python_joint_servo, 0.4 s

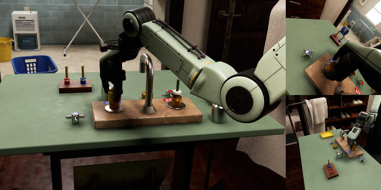R joints -13 29 83 -10 -79 14, 743 101 891, -4 1 -100, 100 -5 -4, 34, tips 22 19 149, 20 92 150, 8 53 89, -13 48 80. Torso joints 645. Base. Camera -83 558 1278, 76 -53 -39, -55 -83 4
arm.servo_j([-0.219, 0.506, 1.456, -0.180, -1.375, 0.245])
arm.gripper.move(0.034)
arm.move_thumb(0.022, 0.019, 0.149)
arm.move_index(0.020, 0.092, 0.150)
arm.move_middle(0.008, 0.053, 0.089)
arm.move_ring(-0.013, 0.048, 0.080)
torso.move(0.645)
base.move(0.000, 0.000, 0.000)

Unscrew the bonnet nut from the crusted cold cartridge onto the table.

arm.servo_j([-0.211, 0.466, 1.517, -0.166, -1.358, 0.203])
arm.gripper.move(0.030)
arm.move_thumb(0.020, 0.021, 0.149)
arm.move_index(0.020, 0.086, 0.151)
arm.move_ring(-0.013, 0.048, 0.079)
